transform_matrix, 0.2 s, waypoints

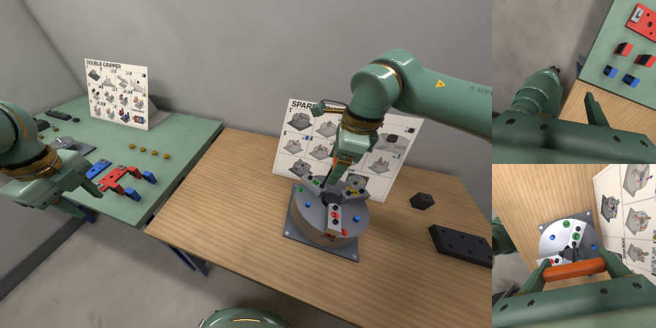R 447 -224 225, 1 0 -100, 93 -38 1, 89. L 348 376 196, -1 0 -100, 99 -17 0, 42. Base. Camera 152 1 539, 69 1 -72, 1 -100 0
right matrix: 0.377 0.926 0.010 0.447 0.926 -0.377 0.004 -0.224 0.008 0.008 -1.000 0.225; gripper: 0.089
left matrix: 0.167 0.986 -0.005 0.348 0.986 -0.167 -0.003 0.376 -0.004 -0.005 -1.000 0.196; gripper: 0.042
base: 0.000 0.000 0.000

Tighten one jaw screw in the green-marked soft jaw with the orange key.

right matrix: 0.676 0.737 0.010 0.448 0.737 -0.676 0.001 -0.224 0.008 0.007 -1.000 0.223; gripper: 0.078
left matrix: 0.167 0.986 -0.006 0.348 0.986 -0.167 -0.003 0.376 -0.004 -0.005 -1.000 0.196
